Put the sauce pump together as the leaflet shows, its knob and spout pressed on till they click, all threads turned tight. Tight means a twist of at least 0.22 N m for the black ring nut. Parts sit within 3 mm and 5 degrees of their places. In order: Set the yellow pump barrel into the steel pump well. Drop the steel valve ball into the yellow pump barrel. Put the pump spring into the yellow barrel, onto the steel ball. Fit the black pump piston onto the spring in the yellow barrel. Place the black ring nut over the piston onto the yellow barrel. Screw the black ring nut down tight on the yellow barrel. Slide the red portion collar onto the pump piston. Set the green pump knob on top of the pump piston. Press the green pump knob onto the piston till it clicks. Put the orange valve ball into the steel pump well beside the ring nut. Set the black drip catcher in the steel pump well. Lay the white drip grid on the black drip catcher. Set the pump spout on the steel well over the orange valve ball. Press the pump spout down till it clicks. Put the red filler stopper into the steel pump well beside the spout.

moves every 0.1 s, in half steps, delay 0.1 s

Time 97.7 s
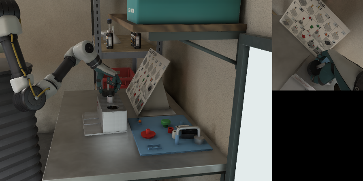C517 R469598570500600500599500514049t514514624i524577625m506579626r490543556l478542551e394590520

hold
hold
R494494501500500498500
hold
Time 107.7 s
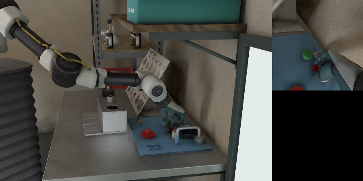C517 R537623520500600500583500556018t515529625i524563626m506562626r490541566l478539560e440556495

Rr500500497
R496482501m500496498l501500497
R495462503r500500497l500500497
R485440514500502498500r500500497
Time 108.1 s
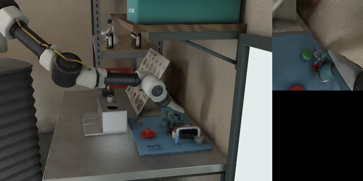C517 R537621520500600500583500556017t514530625i524562626m506563625r490541563l479539557e440555493

R466430532500504498500
R446432555500504500500t502511497i499493498r500500497l501501498
R434442572500506500500t502512497m500495499l501501498
R429450581500508500500t502514496i499492498m499495498r500500497l500501498
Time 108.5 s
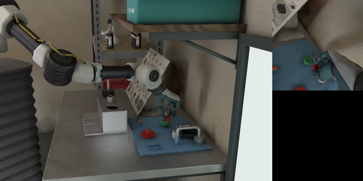C517 R529610528501600499584500554016t514531625i524562626m507562625r491541560l479540555e436549480

R430454585502510502500m499494498r499501497l500500498
R435454586502514502500l500500498
R437450585500516502500i498492497l500501498
R434444582500516500500
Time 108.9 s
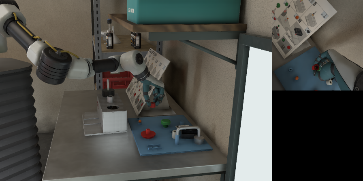C517 R515601544501600500588500547016t514531625i525562626m506562625r490541557l479541552e433552479

R430442574500514500500t503513496m500495498r500502499
R422444564500510500500
R414444555500506502500
R408448547
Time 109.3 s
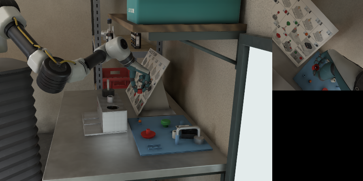C517 R498588559501600500592499539016t515531624i524562626m506562625r490543556l478542551e430561485

R405450541
R400454540
R398454538500496500500
R409464534
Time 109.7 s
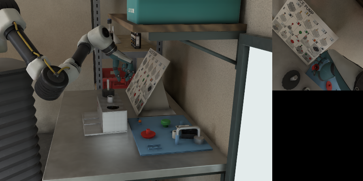C517 R481580566501600500592499539016t515531624i524562626m506562625r490543556l478542551e423573497

R428478528498496502500
R453496518
R477508509
R495510503
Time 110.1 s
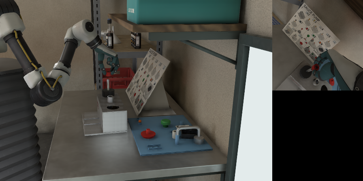C517 R468576570500600500592500540016t515531624i524562626m506562625r490543556l478542551e414583511

R500508502
R498506502
hold
hold
